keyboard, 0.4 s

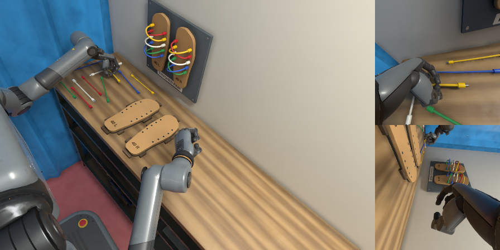R 129 642 485, 67 49 55, -46 -30 83, 8, tips 17 29 107, 25 64 109, 6 44 75, -13 40 67. L -265 756 938, 25 94 -25, -41 -13 -90, 0, tips 18 -37 108, 24 -51 109, 6 -44 64, -13 -42 57. Base. Camera 779, 12 75 65, 99 -15 0

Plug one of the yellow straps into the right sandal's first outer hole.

L> d11 r14 s21 ring 0 -1 -1
